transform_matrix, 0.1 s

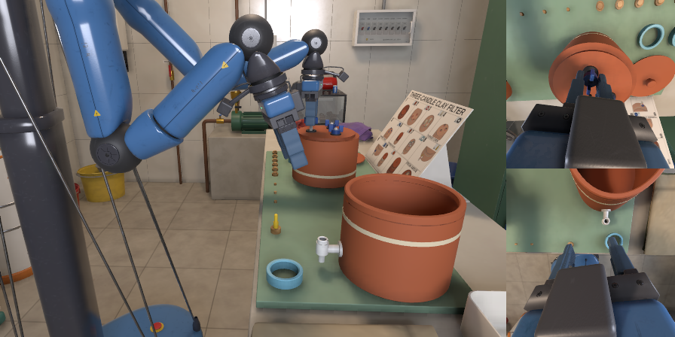R 426 -301 1027, 34 -7 -94, -9 -100 4, 62. L 616 91 1008, 1 -1 -100, 51 86 0, 25. Base. Camera 216 -897 1223, 20 92 -33, 98 -22 -1
right matrix: 0.935 -0.090 0.343 0.426 -0.072 -0.995 -0.067 -0.301 0.348 0.038 -0.937 1.027; gripper: 0.062
left matrix: -0.861 0.509 0.007 0.616 0.509 0.861 -0.007 0.091 -0.009 -0.002 -1.000 1.008; gripper: 0.025
base: 0.000 0.000 0.000

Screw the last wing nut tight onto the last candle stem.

left matrix: -0.861 0.509 0.003 0.616 0.509 0.861 -0.007 0.091 -0.007 -0.004 -1.000 1.002; gripper: 0.019
